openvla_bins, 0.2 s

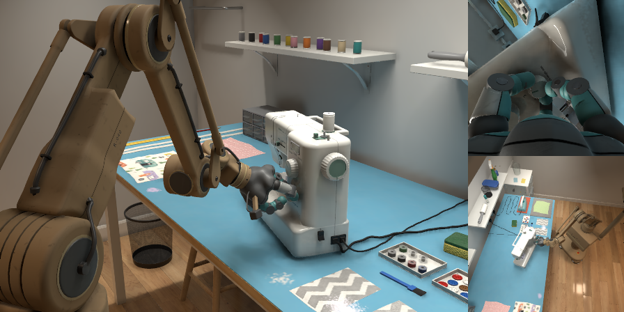R 123 100 1185, 82 41 39, -50 18 85, 23, tips 0 -29 118, 9 5 109, -23 13 118. Camera 600, -2 -95 -31

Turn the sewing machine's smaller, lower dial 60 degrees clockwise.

128 128 129 156 125 136 16 128 128 128 128 128 128 128 128 128
